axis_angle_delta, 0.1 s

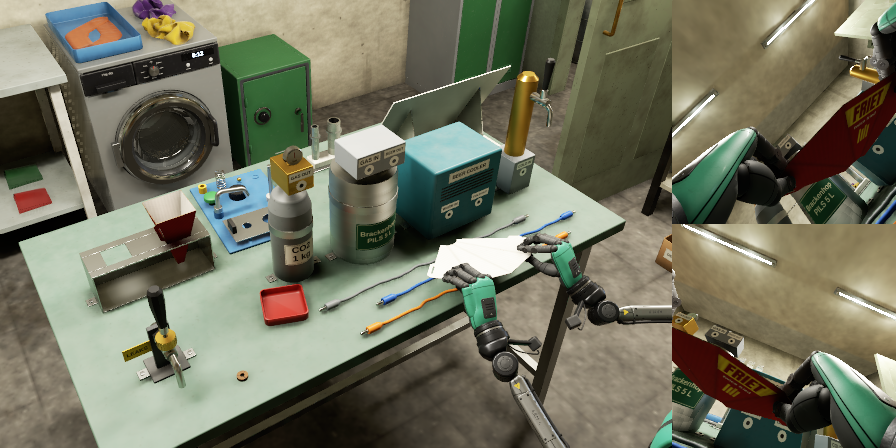R 558 -238 101, 99 -1 -16, 16 -13 98, 0, tips 15 37 124, 20 48 125, 5 49 124, -12 48 122, -27 49 109. L 611 -36 125, 92 -33 -22, -11 32 -94, 0, tips 16 -39 125, 23 -49 125, 4 -50 123, -13 -48 121, -27 -49 109. Base. Camera 137 918 1083, 51 -60 -62, -76 -65 -1

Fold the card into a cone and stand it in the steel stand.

right position: 0.2 0.4 0.8; rotation: -0.99 -0.12 0.12 8.9; thumb: 0.2 2.1 -0.8; index: 0.0 -0.9 -0.4; middle: 0.0 -0.3 -0.2; ring: 0.0 -0.3 -0.1; little: 0.0 0.0 0.0
left position: 0.4 0.3 0.5; rotation: 0.80 -0.50 -0.33 6.2; thumb: 0.2 -2.2 -0.9; index: -0.3 1.1 -0.5; middle: 0.0 0.0 0.0; ring: 0.1 0.3 -0.2; little: 0.0 0.0 0.0
